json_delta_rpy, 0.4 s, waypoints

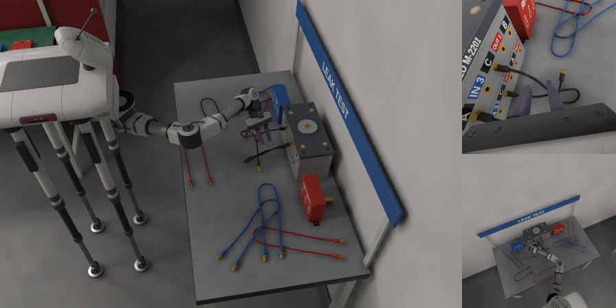R 871 -139 131, 24 -61 -75, -93 -36 0, 29. Base. Camera 518 -1439 1621, 9 64 -76, 99 -16 -2

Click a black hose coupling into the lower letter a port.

{"arm": {"position": {"x": -18.0, "y": -21.5, "z": -22.2}, "rotation": {"roll": 0.7, "pitch": 0.3, "yaw": -23.4}}, "base": {"forward": 0.0, "left": 0.2, "turn_left": 0.0}}
